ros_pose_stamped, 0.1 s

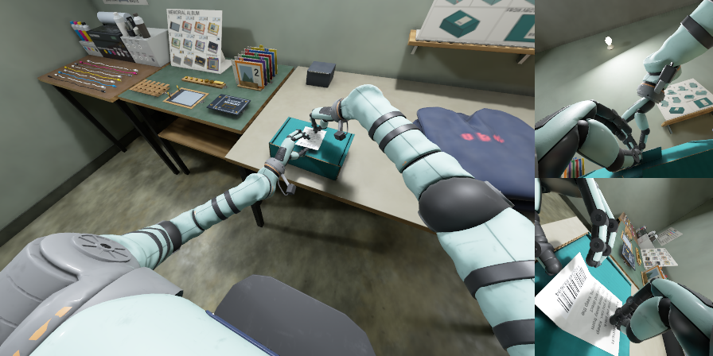R 669 117 886, 23 10 -97, 30 94 17, 0, tips 10 39 101, 18 35 103, 2 43 106. L 572 124 904, 81 -49 -34, -48 -20 -85, 24, tips 13 -21 105, 18 -57 105, 4 -58 105. Base. Head 25 45. Camera 159 35 1306, 50 30 -81, 41 -91 -8
right_pose: {position: {x: 0.6692, y: 0.1166, z: 0.8861}, orientation: {x: 0.163, y: 0.979, z: 0.071, w: 0.104}}
right_gripper: {position: 0.0000}
right_thumb: {thumb_x: 0.0101, thumb_y: 0.0387, thumb_z: 0.1006}
right_index: {index_x: 0.0185, index_y: 0.0347, index_z: 0.1028}
right_middle: {middle_x: 0.0024, middle_y: 0.0429, middle_z: 0.1058}
left_pose: {position: {x: 0.5722, y: 0.1239, z: 0.9045}, orientation: {x: -0.548, y: 0.608, z: -0.550, w: 0.167}}
left_gripper: {position: 0.0237}
left_thumb: {thumb_x: 0.0127, thumb_y: -0.0211, thumb_z: 0.1047}
left_index: {index_x: 0.0181, index_y: -0.0573, index_z: 0.1052}
left_middle: {middle_x: 0.0039, middle_y: -0.0575, middle_z: 0.1054}
base: {forward: 0.0000, left: 0.0000, turn_left: 0.000}
head: {pan: 0.434, tilt: 0.784}

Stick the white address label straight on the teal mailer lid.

right_pose: {position: {x: 0.6692, y: 0.1163, z: 0.8809}, orientation: {x: 0.163, y: 0.979, z: 0.069, w: 0.102}}
right_thumb: {thumb_x: 0.0101, thumb_y: 0.0357, thumb_z: 0.1016}
right_index: {index_x: 0.0214, index_y: 0.0396, index_z: 0.1047}
right_middle: {middle_x: 0.0026, middle_y: 0.0420, middle_z: 0.1059}
left_pose: {position: {x: 0.5633, y: 0.1246, z: 0.9057}, orientation: {x: -0.548, y: 0.608, z: -0.550, w: 0.166}}
left_gripper: {position: 0.0241}
left_thumb: {thumb_x: 0.0131, thumb_y: -0.0209, thumb_z: 0.1050}
left_index: {index_x: 0.0181, index_y: -0.0574, index_z: 0.1051}
left_middle: {middle_x: 0.0039, middle_y: -0.0577, middle_z: 0.1055}
base: {forward: -0.0001, left: 0.0000, turn_left: 0.000}
